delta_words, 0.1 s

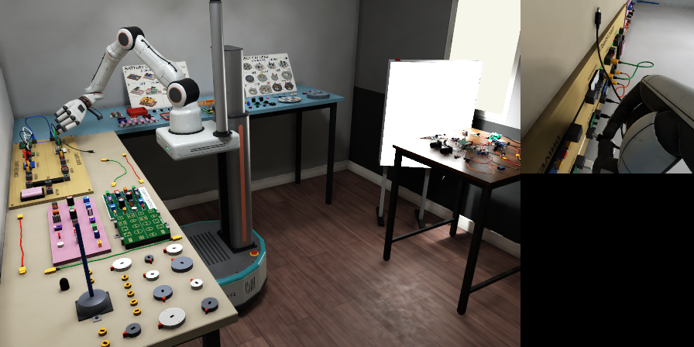R -1002 591 1956, -77 49 -40, 43 -6 -90, 0, tips 26 53 155, 26 76 157, 9 64 89, -14 61 79, -31 59 72. Base. Camera 1516, -1 39 92, 100 2 0

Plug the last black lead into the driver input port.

R right 2 down 10 near 1 tipleft 1t503517491i503486491m499499500r500500500l500500500 B500500500
